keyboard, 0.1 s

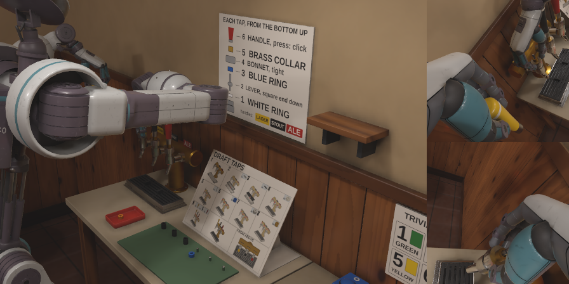R -299 697 1889, 1 100 -5, -19 5 98, 28, tips 17 34 153, 34 81 155, 9 83 154. L -505 538 2015, 0 100 1, -100 0 -5, 20, tips 22 -34 153, 34 -75 155, 9 -74 154. Camera 947, 0 37 93, 100 0 0

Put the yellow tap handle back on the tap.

R> q1 x15 thumb -2 -7 3 index 1 3 1 middle 0 4 2 L> x15
